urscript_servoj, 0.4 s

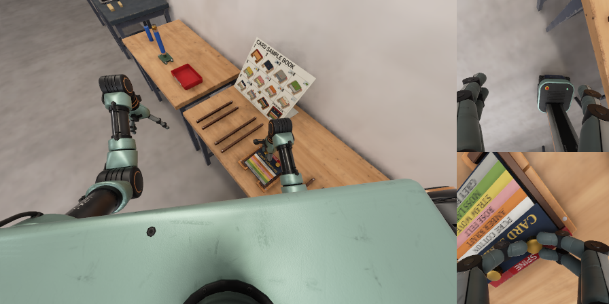R joints 1 1 100 1 -101 7, 427 -239 898, 0 0 -100, 99 -13 0, 13, tips 0 -16 129, 12 13 130, -12 15 131. L joints 32 10 81 9 -112 88, 566 306 1021, 0 0 -100, 0 -100 0, 126, tips 0 75 145, 12 -74 147, -12 -74 147. Torso joints 869. Base. Camera 116 -6 1609, 44 -5 -90, -12 -99 0
servoj([0.0260, 0.0093, 1.7514, 0.0107, -1.7713, 0.1278]) # right
rq_move(230) # right
set_thumb([0.000, -0.016, 0.129]) # right
set_index([0.012, 0.013, 0.130]) # right
set_middle([-0.012, 0.015, 0.131]) # right
servoj([0.5498, 0.1691, 1.4096, 0.1561, -1.9610, 1.5415]) # left
rq_move(0) # left
set_thumb([0.000, 0.075, 0.145]) # left
set_index([0.012, -0.074, 0.147]) # left
set_middle([-0.012, -0.074, 0.147]) # left
set_torso([0.869])
set_base([0.000, 0.000, 0.0000])

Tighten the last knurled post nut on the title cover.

servoj([0.0282, 0.0139, 1.7466, 0.0199, -1.7719, 1.0534]) # right
rq_move(255) # right
set_thumb([0.000, -0.010, 0.127]) # right
set_index([0.012, 0.008, 0.127]) # right
set_middle([-0.012, 0.009, 0.128]) # right
servoj([0.5491, 0.1686, 1.4116, 0.1554, -1.9622, 1.5418]) # left
